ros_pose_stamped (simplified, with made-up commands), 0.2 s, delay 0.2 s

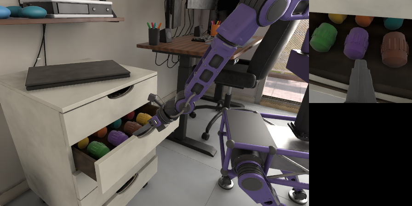R 661 217 560, 74 -2 -67, -17 -97 -17, 0. Camera 436 844 1000, 22 -88 -42, -97 -24 2
pose: {position: {x: 0.6613, y: 0.2165, z: 0.5597}, orientation: {x: -0.906, y: 0.115, z: -0.406, w: 0.041}}
gripper: {position: 0.0000}

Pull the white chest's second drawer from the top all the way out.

pose: {position: {x: 0.5708, y: 0.2492, z: 0.5566}, orientation: {x: -0.910, y: 0.115, z: -0.396, w: 0.041}}
gripper: {position: 0.0004}
